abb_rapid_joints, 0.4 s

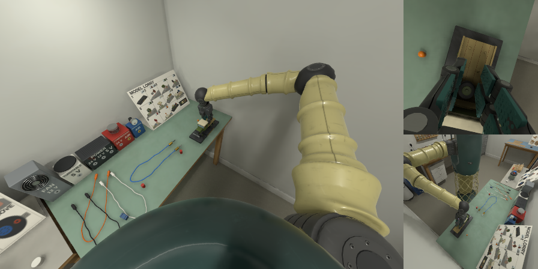R joints 100 39 62 98 78 73 110, 813 -226 848, 19 -22 -96, -74 -67 1, 25. Torso joints 643. Base. Camera 126 -19 1489, 64 -15 -75, -23 -97 0
MoveAbsJ [100.5,38.8,61.6,98.1,78.2,73.0,109.8], vmax, fine, tool0;
g_MoveTo 25.3;
Set_torso [642.8];
Set_base [0.0,0.0,0.0];

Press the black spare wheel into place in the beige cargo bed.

MoveAbsJ [100.0,38.6,61.3,97.8,77.9,72.5,110.0], vmax, fine, tool0;
g_MoveTo 17.6;
